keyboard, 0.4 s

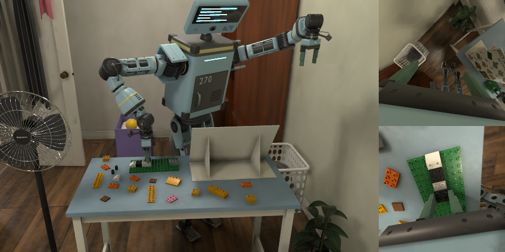R -218 780 1471, 0 100 0, -10 0 100, 31. L 628 316 1675, 0 100 0, -77 0 -64, 110. Base. Camera 828, 0 38 93, 100 0 0

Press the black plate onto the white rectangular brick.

R> d1 f7 x31
